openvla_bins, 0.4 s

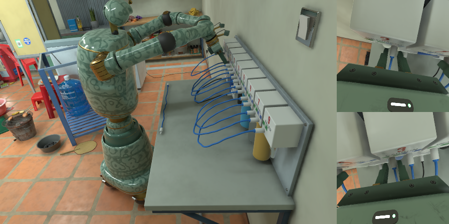R 320 -292 1221, 59 70 40, -6 53 -85, 26. L 332 -380 1359, 58 70 41, -7 55 -84, 26. Base. Camera 664, -11 -84 -53

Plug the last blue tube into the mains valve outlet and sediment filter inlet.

97 117 102 130 144 138 60 97 107 117 126 111 118 60 128 128 128
